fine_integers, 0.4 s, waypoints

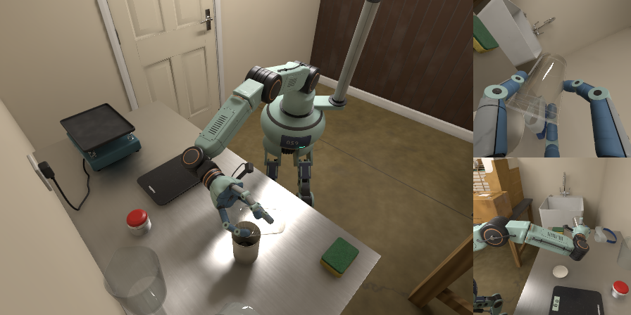R 721 -225 181, 75 66 -4, 56 -60 57, 61, tips 0 -55 152, 23 14 147, -29 16 147. Camera 1100 -250 733, -74 -3 -68, -3 100 -1
72086,-22471,18074,-17468,-13624,-21156,6054,0,-5455,15189,2299,1449,14682,-2887,1616,14671

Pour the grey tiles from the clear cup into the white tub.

71994,-22739,18100,-17328,-12985,-21067,4603,0,-4754,15213,1997,1128,14543,-2449,1118,14513
